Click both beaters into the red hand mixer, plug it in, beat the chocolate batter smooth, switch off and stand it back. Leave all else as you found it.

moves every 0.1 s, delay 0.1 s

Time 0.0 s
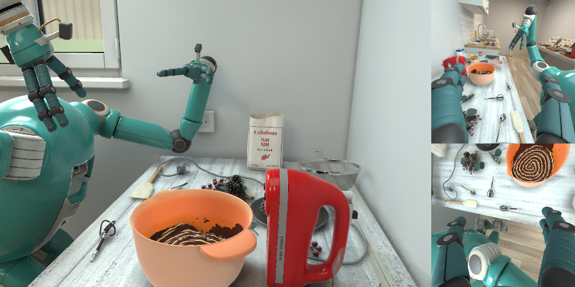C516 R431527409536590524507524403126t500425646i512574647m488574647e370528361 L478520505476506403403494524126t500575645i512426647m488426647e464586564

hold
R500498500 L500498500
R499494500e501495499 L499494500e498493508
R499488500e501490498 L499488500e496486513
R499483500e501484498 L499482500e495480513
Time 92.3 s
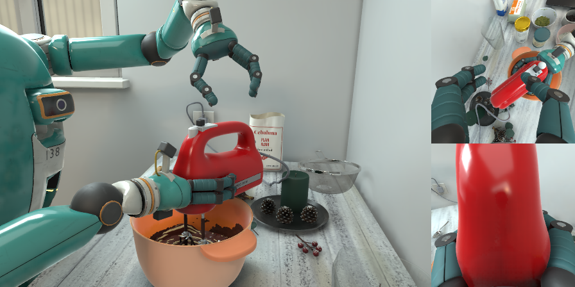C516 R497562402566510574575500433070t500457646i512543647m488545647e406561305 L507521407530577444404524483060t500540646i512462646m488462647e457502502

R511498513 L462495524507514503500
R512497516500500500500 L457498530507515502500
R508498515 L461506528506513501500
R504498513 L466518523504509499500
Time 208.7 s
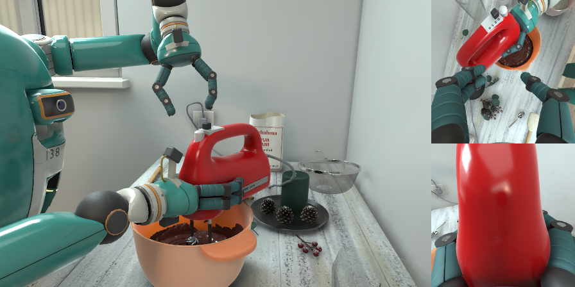C516 R499562399567509574574500433070t500457646i512543647m488545647e407558303 L488527420522589460402518488060t500540646i512462646m488462647e455501511

R490497510500500500500 L512484476490498496500
R493498507 L512487470487499494500
L510490467486499493500
L506494479491500496500
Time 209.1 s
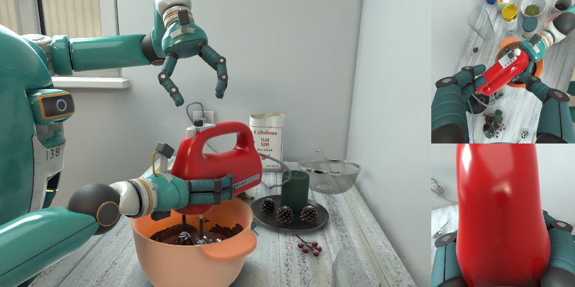C516 R496562402567510574574500433070t500457646i512543647m488545647e405562306 L494520406530578445404523482060t500540646i512462646m488462647e457503505

L502498493497500498500
hold
hold
hold
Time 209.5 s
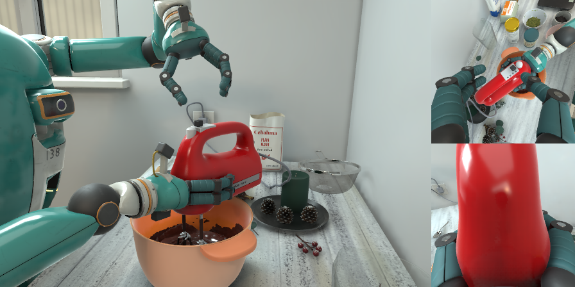C516 R496562402567510574574500433070t500457646i512543647m488545647e405562306 L494520405530577444405524482060t500540646i512462646m488462647e457503505

hold
R500497500500500500500
hold
hold
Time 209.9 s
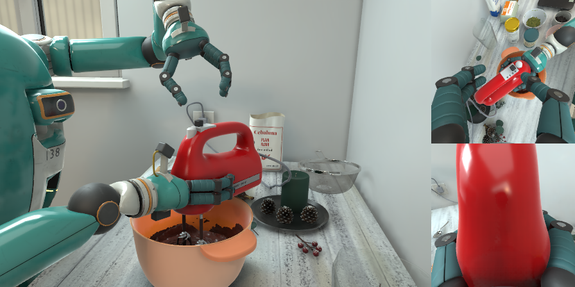C516 R497562402567510574574500433070t500457646i512543647m488545647e405562305 L494520405530577444405524482060t500540646i512462646m488462647e457503505

hold
hold
hold
hold
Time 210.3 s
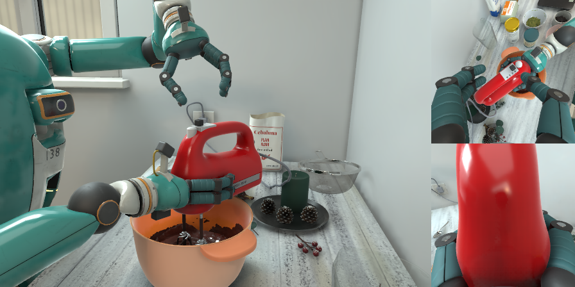C516 R497562402567510574574500433070t500457646i512543647m488545647e405562305 L494520405530577444405524482060t500540646i512462646m488462647e457503505

hold
hold
hold
hold
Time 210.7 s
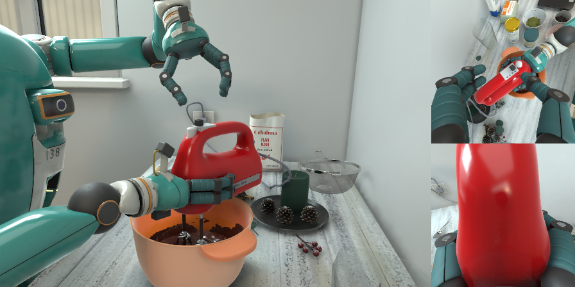C516 R497562402567510574574500433070t500457646i512543647m488545647e405562305 L494520405530577444405524482060t500540646i512462646m488462647e457503505

hold
hold
hold
hold
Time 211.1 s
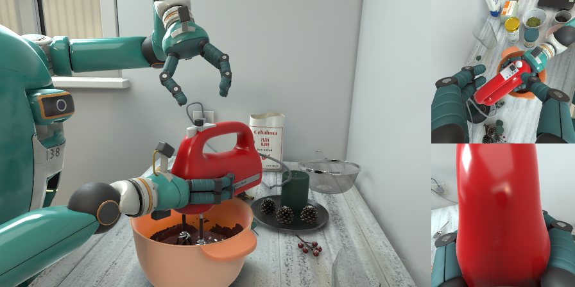C516 R497562402567510574574500433070t500457646i512543647m488545647e405562305 L494520405530577444405524482060t500540646i512462646m488462647e457503505

hold
hold
hold
hold
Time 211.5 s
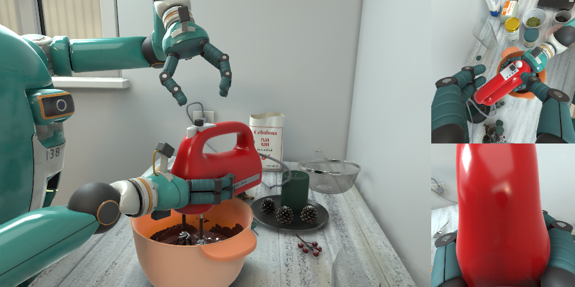C516 R497562402567510574574500433070t500457646i512543647m488545647e405562305 L494520405530577444405524482060t500540646i512462646m488462647e457503505

hold
hold
hold
hold
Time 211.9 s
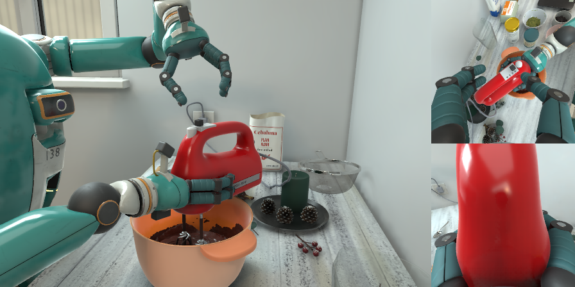C516 R497562402567510574574500433070t500457646i512543647m488545647e405562305 L494520405530577444405524482060t500540646i512462646m488462647e457503505

hold
hold
hold
hold
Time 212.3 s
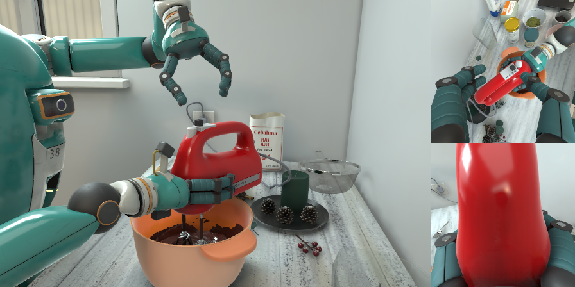C516 R497562402567510574574500433070t500457646i512543647m488545647e405562305 L494520405530577444405524482060t500540646i512462646m488462647e457503505

L503502491
L507505482
L508506479
L507507482
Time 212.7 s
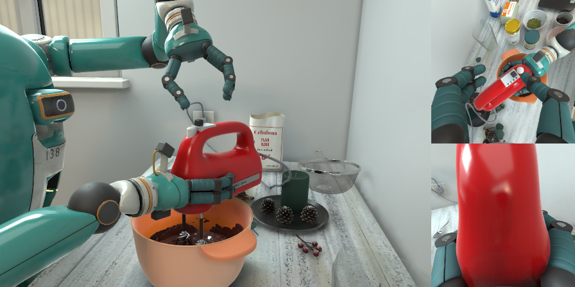C516 R497562402567510574574500433070t500457646i512543647m488545647e405562306 L497522399530577444405524482060t500540646i512462646m488462647e458503499

L504510489
L501512496
L501508501
L502502503
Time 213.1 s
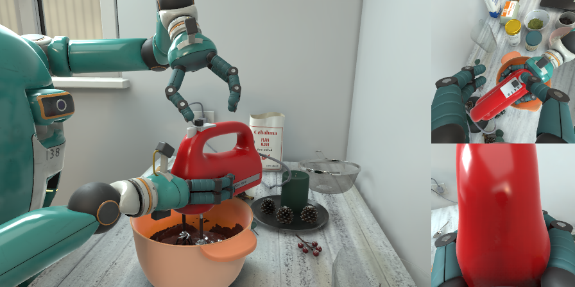C516 R497562402567510574574500433070t500457646i512543647m488545647e405562305 L498526397530577444405524482060t500540646i512462646m488462647e459505497

L505500506
L506500508
L507500509
L507499508
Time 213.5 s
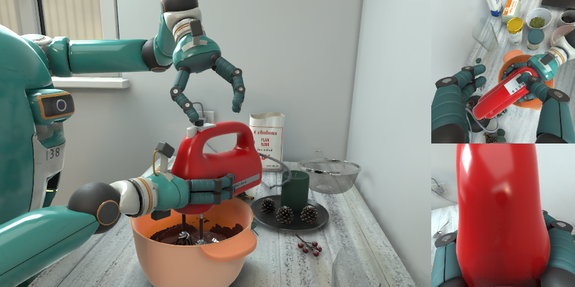C516 R497562402567511574574500433070t500457646i512543647m488545647e405562306 L501526399530577444405524482061t500540646i512462646m488462647e458506499

L508500509
R499497500 L508500509t500499500
L507500509
L506500508t500499500
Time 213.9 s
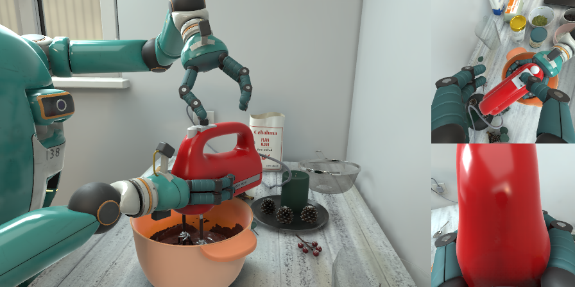C516 R497562402567511574574500433070t500457646i512543647m488545647e406562306 L504526404530577444405524482060t500540646i512462646m488462647e458506501

L504500505
L501500501t500498499
L496496495
L491491490
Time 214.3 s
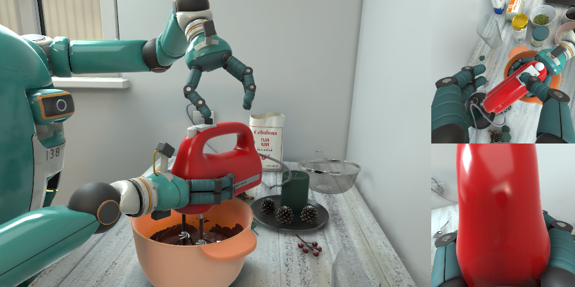C516 R497562402567510574574500433070t500457646i512543647m488545647e406562306 L505526404530577444405524481059t500539645i512462646m488462647e458506501

L487486487t500500501
L487485487t500501501
L491489491
hold
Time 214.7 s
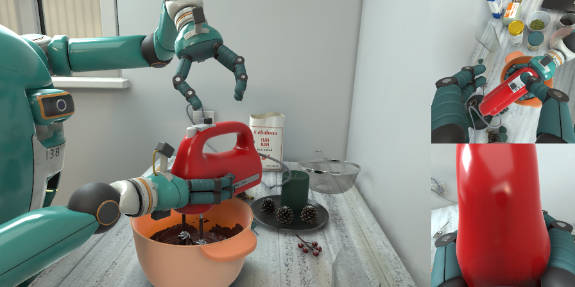C516 R497562402567510574574500433070t500457646i512543647m488545647e405562306 L500520398531577444405524482060t500539646i512462646m488462647e458502497

hold
hold
hold
hold
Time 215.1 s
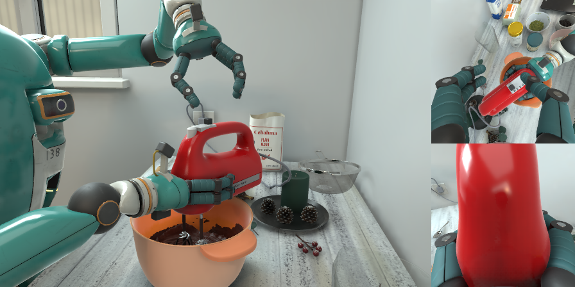C516 R497562402567510574574500433070t500457646i512543647m488545647e405562306 L500520398530577444405524482060t500539646i512462646m488462647e458502497

hold
hold
hold
hold
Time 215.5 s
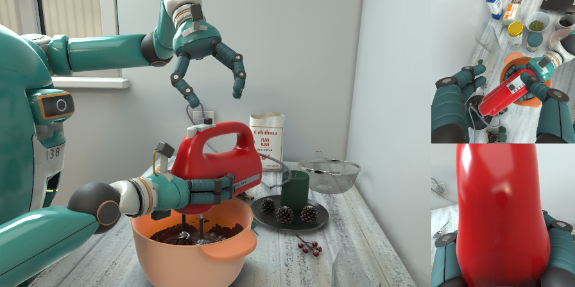C516 R497562402567510574574500433070t500457646i512543647m488545647e405562306 L500520399530577444405524482060t500539646i512462646m488462647e458502497

hold
L493498517499496498500
L486496535498492495500
L485496543497491494500e489508544
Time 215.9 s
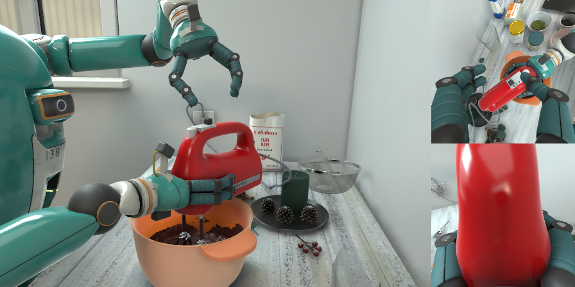C516 R497562401567510574574500433070t500457646i512543647m488545647e405562305 L497519406536575445407527476060t500539646i512462646m488462647e457502505

R500495501500500500500 L487497541497491495500
R503479503497500502500 L490500539497491497500
R507460506494500505500e529489500 L491502539497490497500
R509450509492501507500e544481500 L492503539497490498500
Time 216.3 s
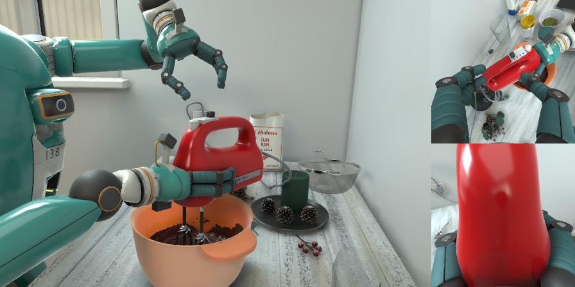C516 R499551403566519573574500433070t500457646i512543647m488545647e411560305 L492519425550569448414532459060t500539646i512462646m488462647e451506523

R511451510491502508500e552475503 L493505539496490499500
R513455510490504509500e557472509 L495507539496490499500
R515461509490506509500 L495506537497490500500
R517468505491509509500 L495507537497489501500
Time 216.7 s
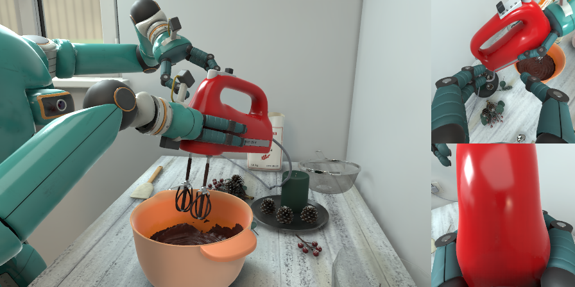C516 R505535408566539564570500428070t500457646i512543647m488545647e435548309 L490522442558566452422529445060t500539646i512462646m488462647e441509537

R517475502492512509500 L496508536497489501500
R516482499494514508500 L496509534497489502500
R516486496495516507500 L496509533497489503500
R516489494495516507500 L496509532497489503500
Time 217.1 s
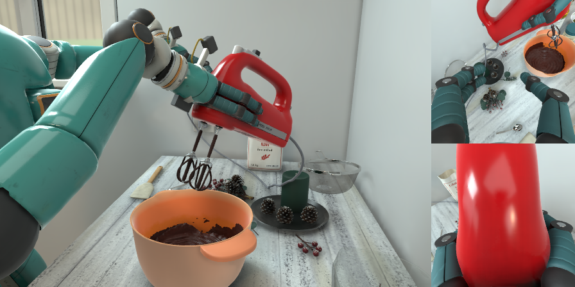C516 R512529406571554545553501415070t500457646i512543647m488545647e451538318 L489526457564565459431524431060t500539646i512462646m488462647e431511548

R516491493496516507500 L495509532497489504500
R515494491497516507500 L495508531497488505500
R514496489497516507500 L494508529497488505500
R513497488497515508500 L493507527498488506500
